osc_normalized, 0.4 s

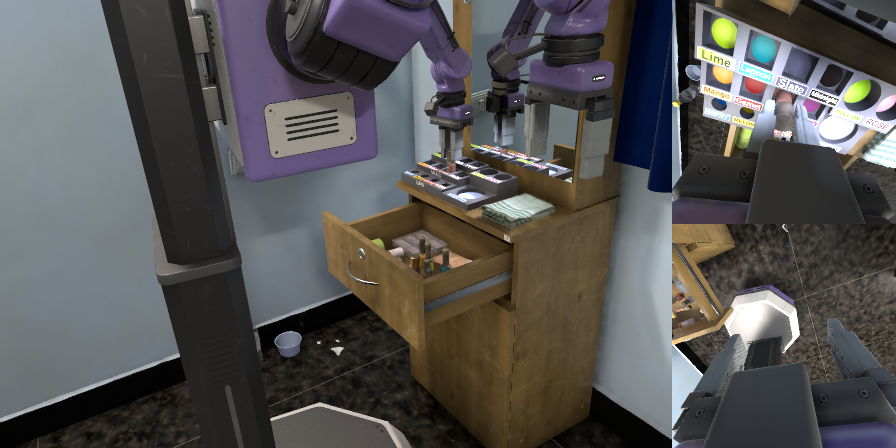R 366 -214 919, 0 0 -100, 0 -100 0, 94. L 534 363 741, 0 1 -100, 32 -95 -1, 22. Base. Camera -116 -764 1159, 26 87 -41, 94 -33 -9

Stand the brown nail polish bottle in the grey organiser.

[0.000, 0.000, 0.000, 0.000, 0.000, 0.000, -1.00, 0.000, 0.000, -0.029, 0.000, 0.000, 0.000, 0.30, 0.000, 0.000, 0.000]
